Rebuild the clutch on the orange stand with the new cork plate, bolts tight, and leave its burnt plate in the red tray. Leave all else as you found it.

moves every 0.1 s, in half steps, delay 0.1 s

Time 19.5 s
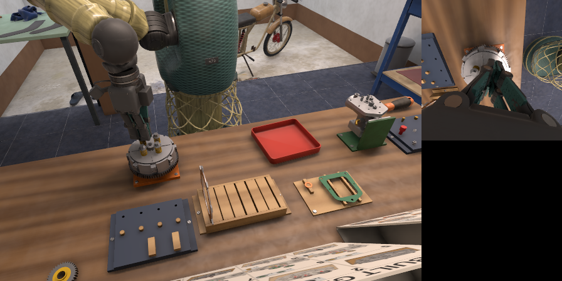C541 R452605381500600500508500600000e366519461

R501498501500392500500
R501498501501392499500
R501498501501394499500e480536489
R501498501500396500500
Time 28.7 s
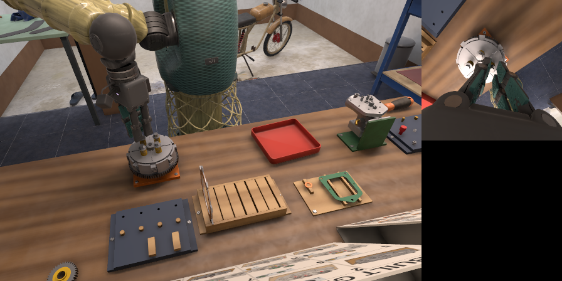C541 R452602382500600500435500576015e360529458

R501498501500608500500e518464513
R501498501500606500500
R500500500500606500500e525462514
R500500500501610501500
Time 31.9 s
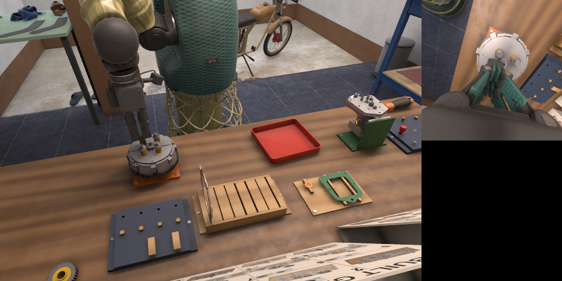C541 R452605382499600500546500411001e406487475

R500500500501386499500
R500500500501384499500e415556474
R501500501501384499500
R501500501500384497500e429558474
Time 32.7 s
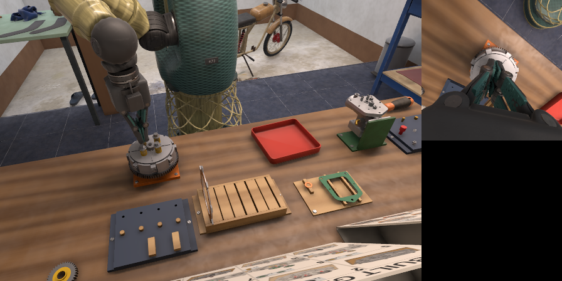C541 R452605381499600500581500559000e374509465

R501500501501390499500e460552480
R501500501501390499500
R500500500499390499500
R501500501499392499500e475542486
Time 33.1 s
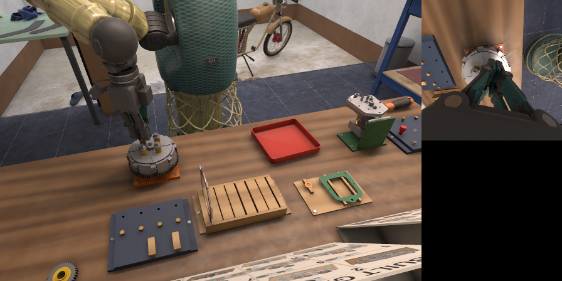C541 R452604382499600500511500599000e366520461

R501500501500392500500
R501500501501394499500e480538486
R501500501501396499500
R501500501500396500500e483534489
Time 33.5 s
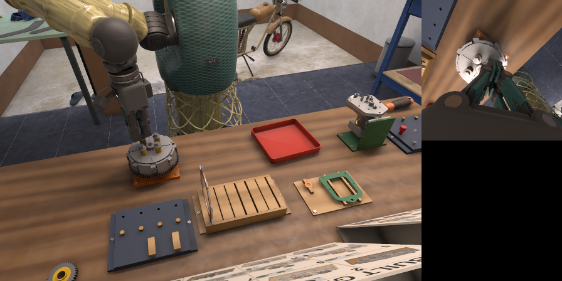C541 R452604382499600500436500577000e361528458

R501500501500394500500
R500500500501398499500
R500500500501408499500e486528491
R501500501500420500500
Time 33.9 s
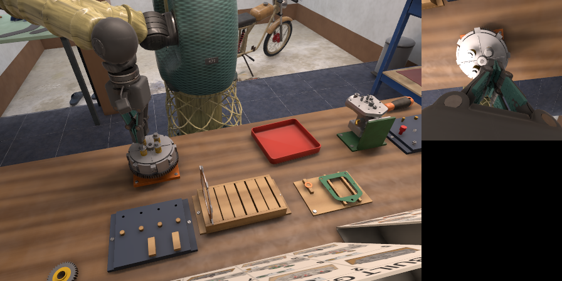C541 R452604381499600500401499510000e358534456

R501500501500440500500
R501500501500458500500
R501500501500478500500
R500500500501494499510
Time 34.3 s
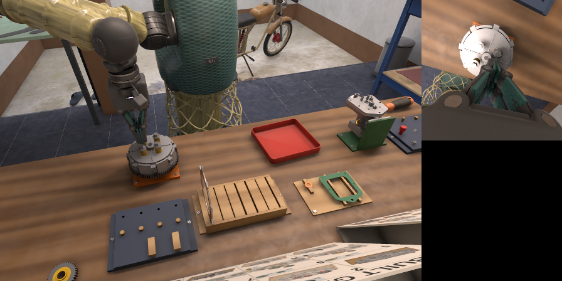C541 R452604382499600499405499470000e357538455

R500500500501500499509
hold
hold
R501496501500508500500
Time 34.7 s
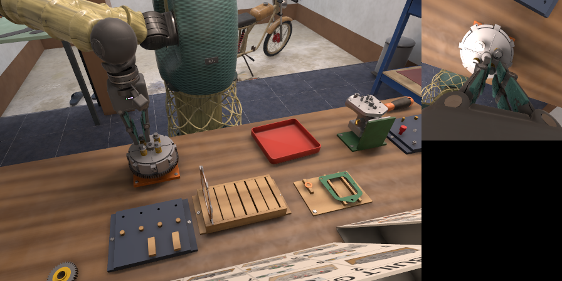C541 R452605381500600500405500469015e357538455

R501490501500536500500e503492503
R501484501500568500500e507482507
R501488501499590501500e510476510
R501494501499602501500e513472510
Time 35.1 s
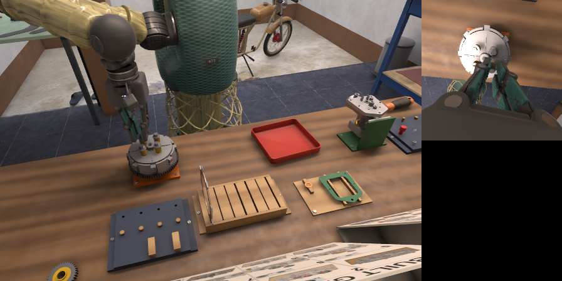C541 R452603381500600500400500504015e357536456

R501498501500606500500
R500498500500608500500
R501500501500606500500e516470510
R503498500501606501500
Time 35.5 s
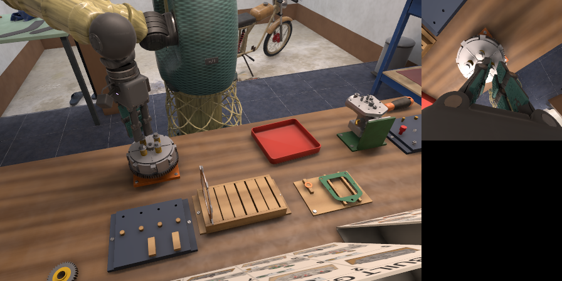C541 R452602382500600500433500574015e360529458

R500498500500606500500e518468510
R501498501500606500500
R501500501500606500500
R500498500501610501500e530458516
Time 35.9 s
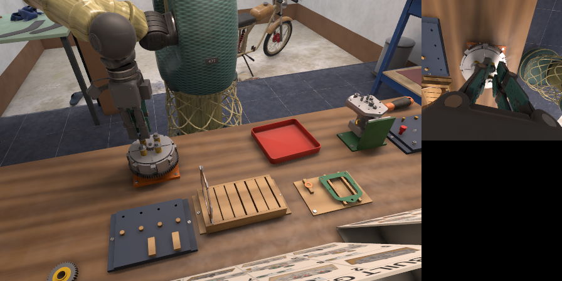C541 R452602382500600500507500600015e364522461

R501498501500612500500
R501500501500612500500e534454517
R500498500501612501500
R500498500501612501500e545450520
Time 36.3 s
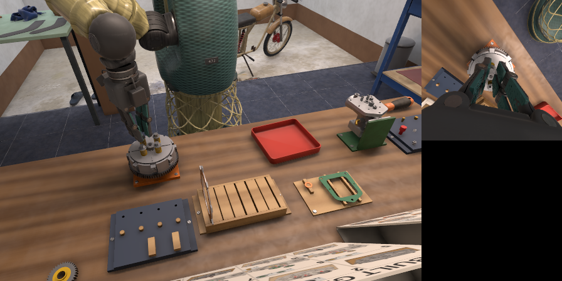C541 R452602382500600500579500562015e371512465

R501498501499612501500
R501498501499612501500e555448524
R501498501500612500500
R500498500500610500500e565452523
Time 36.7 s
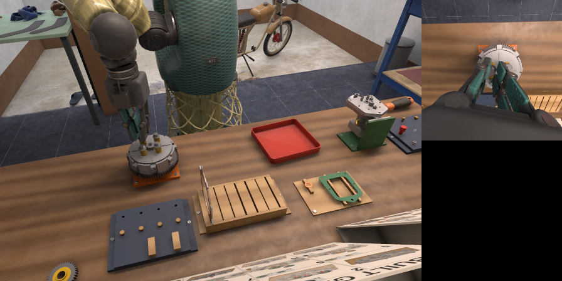C541 R452602382500600500598500482015e382501469

R500498500501610501500
R501498501500610500500e579454523
R503498500500612500500
R500500500500612500500e589460521
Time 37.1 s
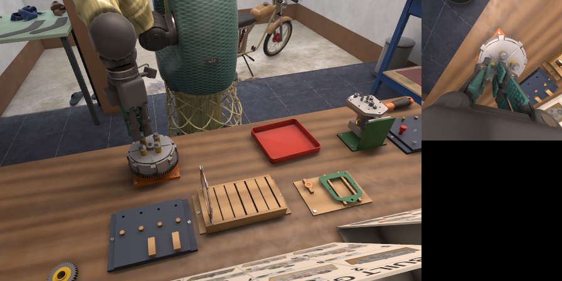C541 R452602382500600500552500415015e398490474

R500506500500602500500
R500514500501588501500e576480509
R500512500501556501500e549490502
R500506500499522501485e520496500
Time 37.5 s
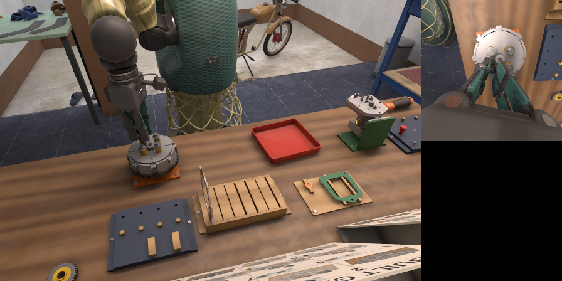C541 R452604382500600500484500401015e416483478

hold
R501500501500500500500
R500500500
hold
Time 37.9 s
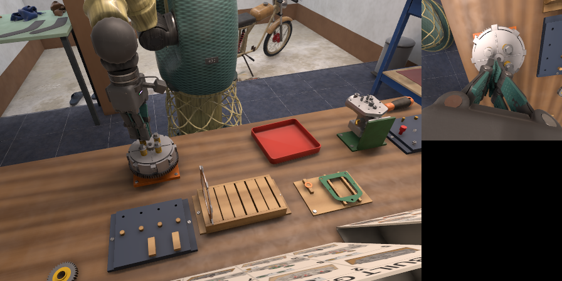C541 R452605382500600500479500402001e418483478

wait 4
R500502500
hold
hold
R500502500500484500500
R500502500500466500500
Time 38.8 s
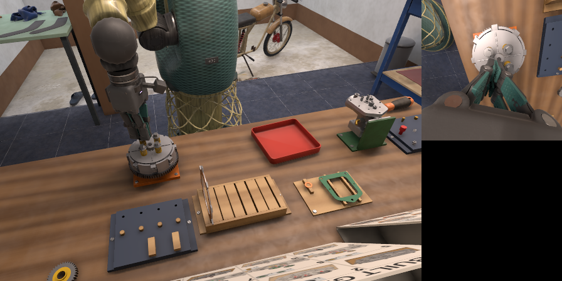C541 R452605382500600500481500402001e418483478

R500502500500448500500
R500502500500430500500e436522487
R500502500500410500500
R500502500501392499500e408540479
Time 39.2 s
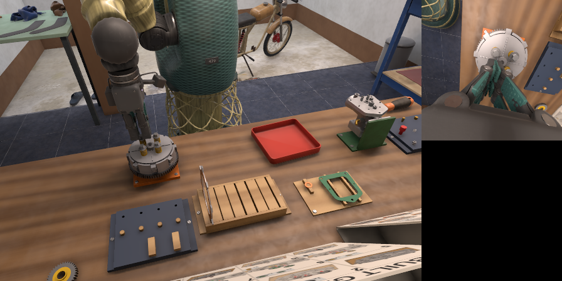C541 R452605382499600500525500403001e410485476

R500502500501388499500
R500502500500386497500e411550476
R501502501499386499500e412556474
R501502501499386499500
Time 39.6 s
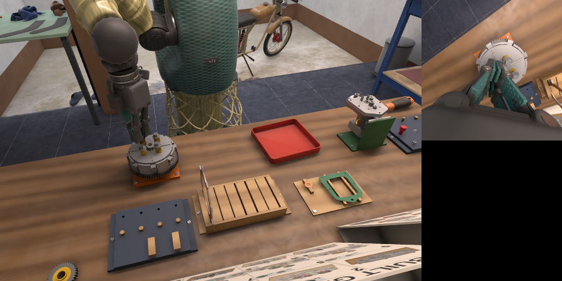C541 R452605382499600500588500453000e392494472

R500502500501386499500e432558474
R500502500501386499500
R501502501501386499500e443558477
R501502501500386500500
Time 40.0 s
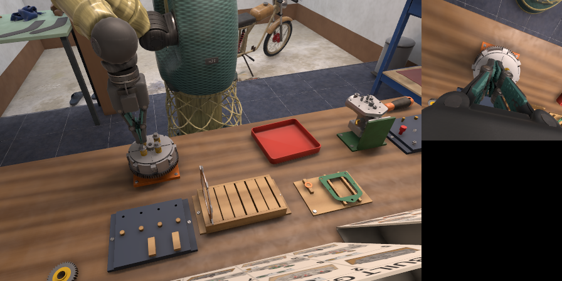C541 R452604382500600500593500536000e377506467

R500502500500388500500e455554477
R501502501500386500500
R500502500501388499500
R500502500501392499500e469548483
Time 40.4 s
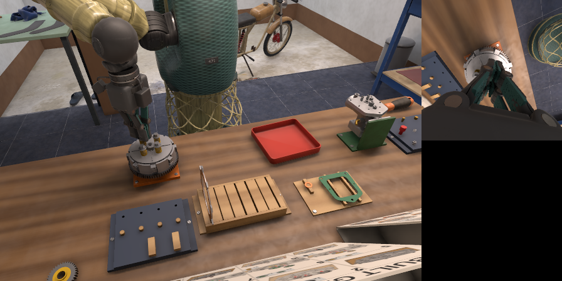C541 R452604382499600500536501593000e368517462

R500502500500392500500
R500502500499390499500
R501502501499390499500e477542486
R501502501500392500500
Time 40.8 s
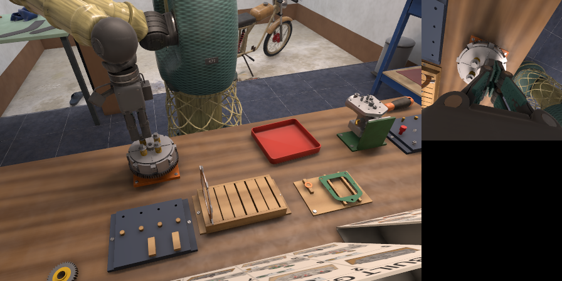C541 R452604382499600500457500590000e362525459

R500502500501392499500
R500502500501392499500e483538486
R501502501500400500500
R500502500500412500500
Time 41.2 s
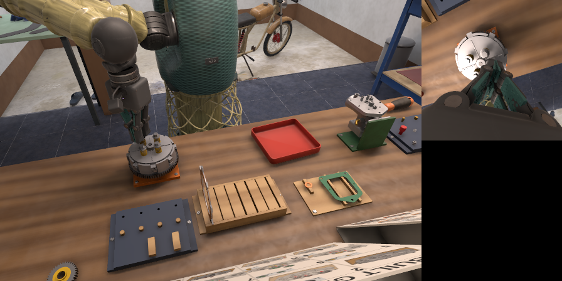C541 R452604381499600500405500533000e359533456

R501502501500430500500
R501502501500448500500e493520493
R501498501500468500500
R500496500
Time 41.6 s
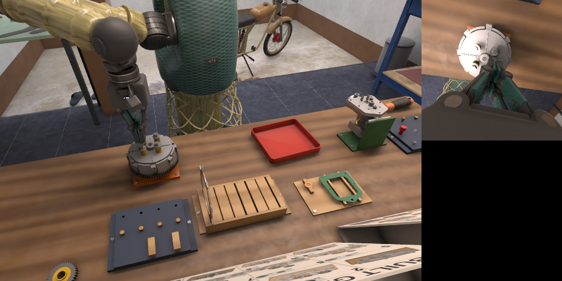C541 R452604382499600499401499486000e357537455

R501494501
hold
hold
R500496500
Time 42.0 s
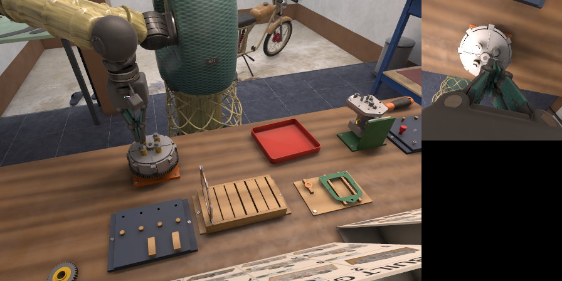C541 R452604382500600500401499484000e357538455

R500476500
R500458497
R499460476500502500500
R496476448
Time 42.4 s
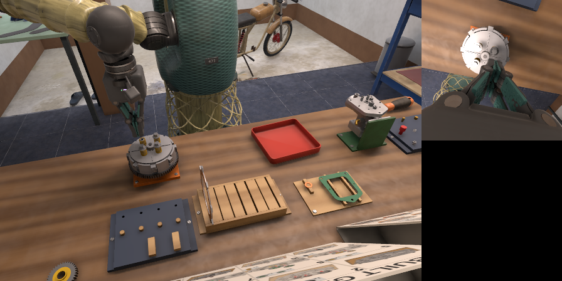C541 R452598381500600499401500484000e357536456

R490496419500504500500
R486510401500508500500e541508462
R485514394500508500500e547514456
R486516392497508500500e550514456
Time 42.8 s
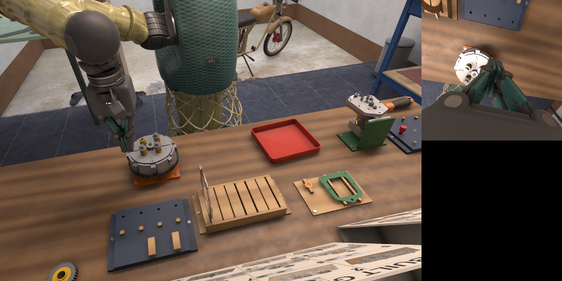C541 R449597362500600501401500488000e364535450

R488518394496508501500e554516458
R488524402496506501500e554518458
R490550425497504500500e537528463
R494574452497504500500e520534472
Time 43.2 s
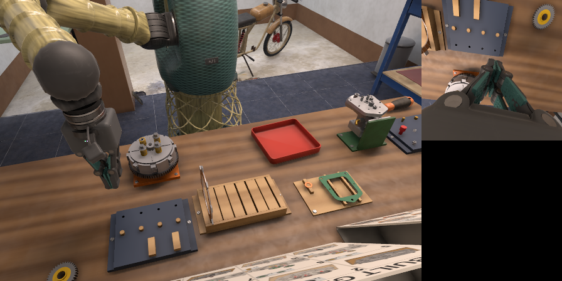C541 R447602341500600501400500493000e376539440

R496578479e504532482
R501562496
R503536503
hold
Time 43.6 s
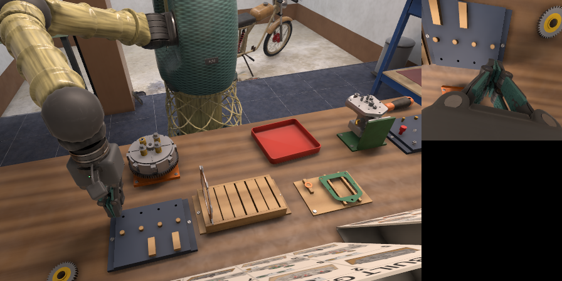C541 R446617336500600500400500494000e379545436

R501502501
hold
hold
hold
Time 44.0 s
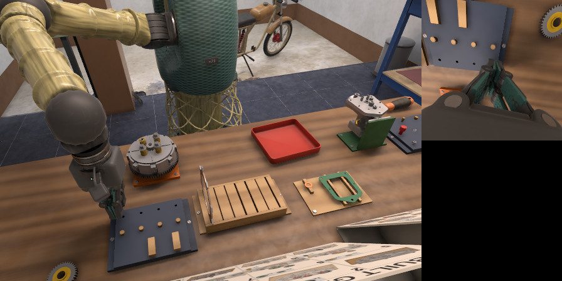C541 R446618336500600500400500494000e378546436

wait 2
R501510501
R504520501
R504526501
R503524503
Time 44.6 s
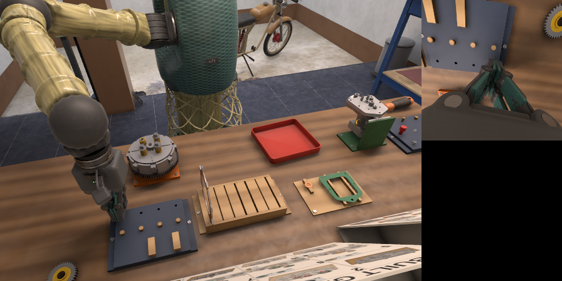C541 R446621336500600500400500494000e378547435

R501514501
hold
hold
R501500501
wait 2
R501500501500500500512
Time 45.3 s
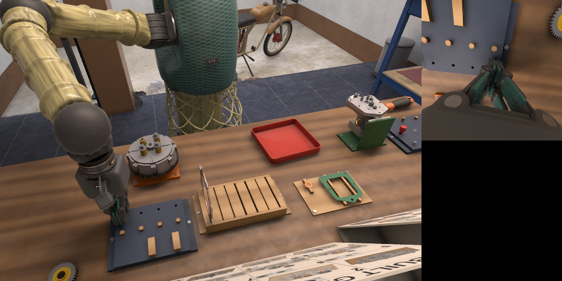C541 R447624337500600500400500494000e379548435

hold
hold
hold
R500480500
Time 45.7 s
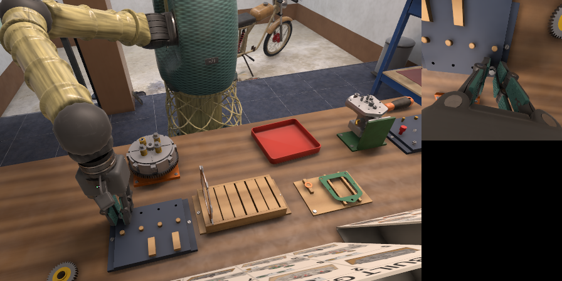C541 R447624337500600500400500494018e379548435

R500448500
R501422501e503476508
R503412503500504500500e506474508
R506424508500528500510e507468513
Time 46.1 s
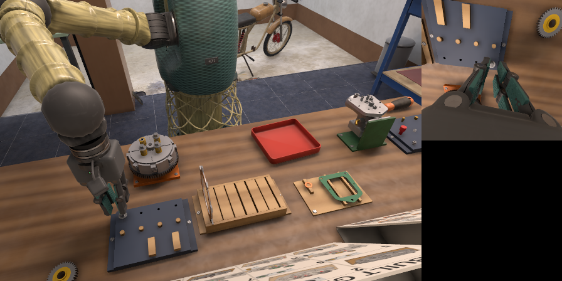C541 R447612337500600500400500494018e379544436

R511448520501564501500e507464516
R514468528501588501500e503464517
R513484530501596501500e501466518
R513492530500600500500e501466518
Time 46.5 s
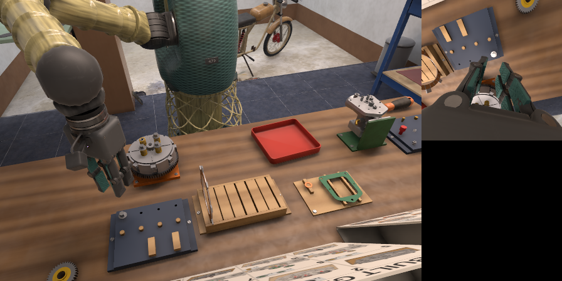C541 R449602341500600500410500543028e380537439

R514494528500598500500e504466518
R515494530501598501500e508464520
R513494530501598501500e510464518
R514494531500600500500e510462521
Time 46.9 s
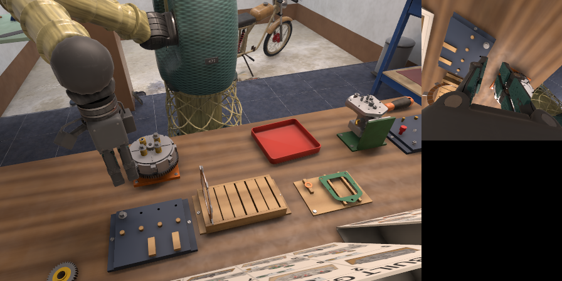C541 R451601347500600500463500593028e381529444

R513492530500602500500e513458524
R514492531501602501500e517458523
R517494531501602501500e521456524
R514494531500604500500e524454527
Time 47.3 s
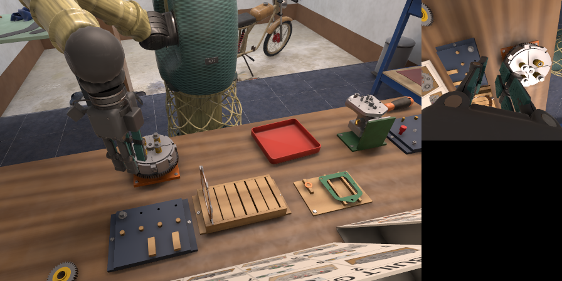C541 R454600354499600500537500593028e383521449

R514492531500602500500e528452528
R514492531500602500500e532450530
R514494531501606501500e538448530
R515494533501610501500
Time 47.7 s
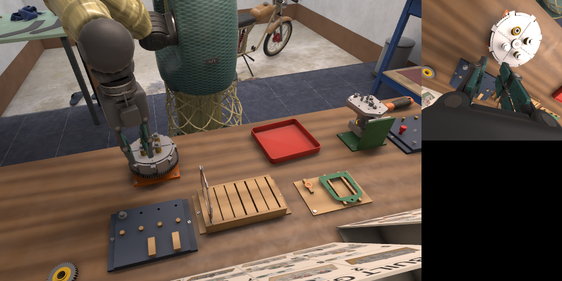C541 R457599360500600500592501539028e389510455

R515492533500610500500
R517492534500610500500e556444540
R515492533500612500500e562448540
R514494534500612500500e572448541
